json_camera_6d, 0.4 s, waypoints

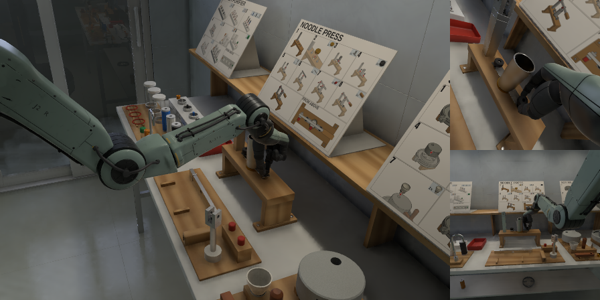R 122 52 1150, -2 87 49, 61 -38 70, 9, tips 16 36 149, 24 75 151, 8 53 84, -14 50 75. Camera 746, 2 -87 -49
{"arm": {"position": [0.122, 0.052, 1.150], "rotation": [-0.793, -0.311, 0.524, 0.609, -0.380, 0.696], "gripper": 0.009, "thumb": [0.016, 0.036, 0.149], "index": [0.024, 0.075, 0.151], "middle": [0.008, 0.053, 0.084], "ring": [-0.014, 0.050, 0.075]}}

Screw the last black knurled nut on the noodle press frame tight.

{"arm": {"position": [0.121, 0.052, 1.149], "rotation": [-0.793, -0.311, 0.524, 0.609, -0.379, 0.697], "gripper": 0.016, "thumb": [0.020, 0.031, 0.148], "index": [0.021, 0.081, 0.150], "middle": [0.008, 0.053, 0.084], "ring": [-0.014, 0.050, 0.074]}}
